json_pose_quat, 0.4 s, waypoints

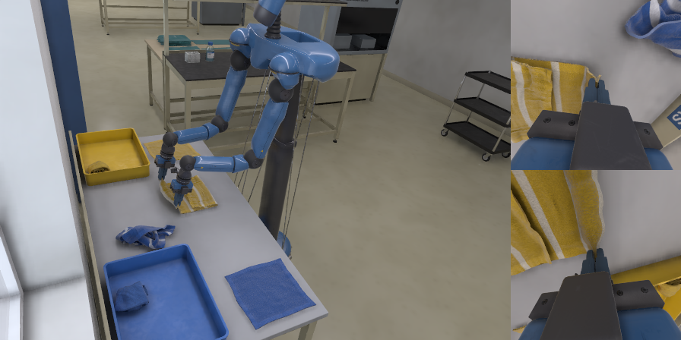R 549 -87 891, 23 1 -97, 97 6 23, 6. L 534 151 891, 23 1 -97, 97 6 23, 4. Base. Camera 952 1563 2045, -43 -73 -54, -89 44 11
{"right": {"position": [0.549, -0.087, 0.891], "rotation": [0.079, 0.682, 0.722, 0.085], "gripper": 0.006}, "left": {"position": [0.534, 0.151, 0.891], "rotation": [0.080, 0.683, 0.722, 0.081], "gripper": 0.004}, "base": [0.000, 0.000, 0.000]}

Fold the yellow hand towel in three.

{"right": {"position": [0.507, -0.090, 0.915], "rotation": [0.135, 0.674, 0.713, 0.141], "gripper": 0.001}, "left": {"position": [0.492, 0.148, 0.914], "rotation": [0.134, 0.674, 0.713, 0.141]}}
